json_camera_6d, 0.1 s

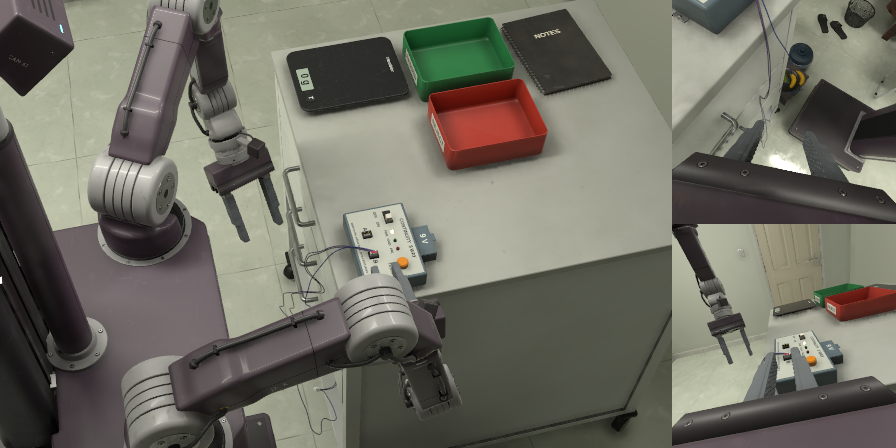R 81 81 1625, -22 -61 76, 97 -19 13, 23. L -139 4 1838, 28 85 44, -83 44 -33, 60. Camera 2083, -1 -60 -80
{"right": {"position": [0.081, 0.081, 1.625], "rotation": [-0.061, -0.771, -0.633, 0.974, -0.186, 0.132], "gripper": 0.023}, "left": {"position": [-0.139, 0.004, 1.838], "rotation": [0.478, 0.279, -0.833, -0.834, 0.444, -0.329], "gripper": 0.060}}

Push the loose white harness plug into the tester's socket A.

{"right": {"position": [0.082, 0.080, 1.623], "rotation": [-0.062, -0.770, -0.635, 0.973, -0.187, 0.132], "gripper": 0.023}, "left": {"position": [-0.139, 0.010, 1.846], "rotation": [0.477, 0.280, -0.833, -0.834, 0.443, -0.329], "gripper": 0.060}}
